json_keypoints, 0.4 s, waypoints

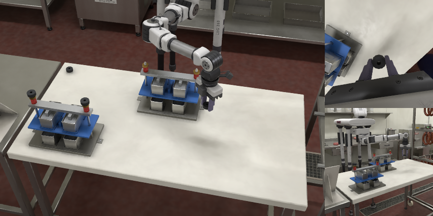R 809 195 982, 1 -1 -100, 69 73 0, 34. Base. Camera 2039 296 2140, -70 -17 -69, -22 98 -1
{"arm": {"points": [807.3, 195.7, 1101.9, 790.5, 175.3, 981.8, 827.3, 214.4, 982.1]}, "base": [0.0, 0.0, 0.000]}

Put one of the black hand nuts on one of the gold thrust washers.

{"arm": {"points": [809.2, 196.8, 1100.1, 795.8, 180.3, 980.1, 825.0, 211.3, 980.1]}, "base": [-7.5, -5.4, 0.001]}
